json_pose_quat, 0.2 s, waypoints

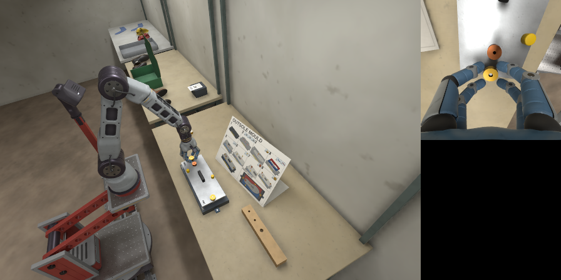R 686 -20 90, 1 2 -100, -98 -19 -1, 20, tips 19 -18 147, 18 18 147, -18 19 147, -18 -18 147. Base. Camera 539 -878 1035, 22 68 -69, 91 -41 -11
{"arm": {"position": [0.686, -0.020, 0.090], "rotation": [0.008, -0.772, 0.636, 0.003], "gripper": 0.020, "thumb": [0.019, -0.018, 0.147], "index": [0.018, 0.018, 0.147], "middle": [-0.018, 0.019, 0.147], "ring": [-0.018, -0.018, 0.147]}, "base": [0.000, 0.000, 0.000]}

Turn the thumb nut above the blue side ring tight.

{"arm": {"position": [0.686, -0.019, 0.091], "rotation": [0.003, -0.891, 0.454, 0.003], "gripper": 0.021, "thumb": [0.019, -0.018, 0.146], "index": [0.018, 0.019, 0.147], "middle": [-0.018, 0.018, 0.146], "ring": [-0.018, -0.018, 0.146]}}
